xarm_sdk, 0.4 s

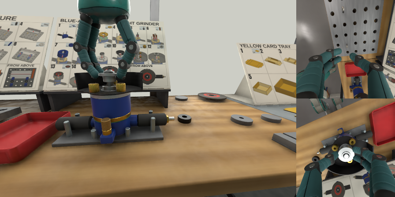R 421 45 143, 2 3 -100, 31 95 3, 34, tips 0 -26 145, 12 25 146, -12 26 146. L 373 452 195, 0 0 -100, 98 -17 0, 19, tips 0 19 145, 12 -18 146, -12 -18 147. Base. Head -6 16. Camera 190 -10 148, 96 -10 -27, -11 -99 0
right.set_servo_cartesian([420.9, 44.8, 142.9, 178.2, 0.3, 162.1])
right.set_gripper_position(229)
right.move_thumb(0.0, -25.8, 145.4)
right.move_index(11.5, 24.6, 146.2)
right.move_middle(-11.5, 25.9, 146.2)
left.set_servo_cartesian([372.7, 452.3, 194.8, 179.8, -0.1, 80.0])
left.set_gripper_position(129)
left.move_thumb(0.0, 18.6, 145.1)
left.move_index(11.5, -17.7, 146.5)
left.move_middle(-11.5, -17.7, 146.7)
base.move(0.0, 0.0, 0.0)
head.move(-6.1, 15.8)

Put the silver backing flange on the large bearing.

right.set_servo_cartesian([420.9, 44.8, 136.9, 178.2, 0.3, 162.1])
right.set_gripper_position(107)
right.move_thumb(0.0, -11.3, 140.6)
right.move_index(11.5, 12.7, 142.4)
right.move_middle(-11.5, 12.8, 142.3)
left.set_servo_cartesian([372.5, 452.4, 194.8, 179.8, -0.1, 80.0])
left.set_gripper_position(130)
left.move_thumb(0.0, 19.5, 145.1)
left.move_index(11.5, -18.5, 146.5)
left.move_middle(-11.5, -17.6, 146.8)
base.move(0.0, -0.1, 0.0)
